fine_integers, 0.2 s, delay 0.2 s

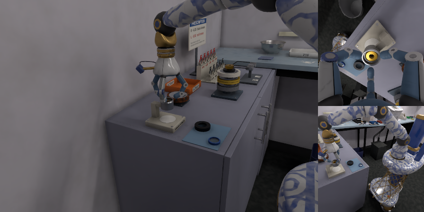R 619 -137 103, -2 7 -100, 24 -97 -7, 46, tips 0 -31 133, 27 15 133, -27 15 132. Base. Camera 247 488 410, 50 -76 -42, -85 -53 -5
61893,-13684,10317,-30450,-3734,214,4630,0,-3134,13269,2682,1519,13263,-2747,1498,13211,0,0,0

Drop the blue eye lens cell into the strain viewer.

59715,-13228,11865,-31005,-3805,-1789,4619,0,-3126,13270,2702,1542,13269,-2682,1473,13196,-11,-6,-2
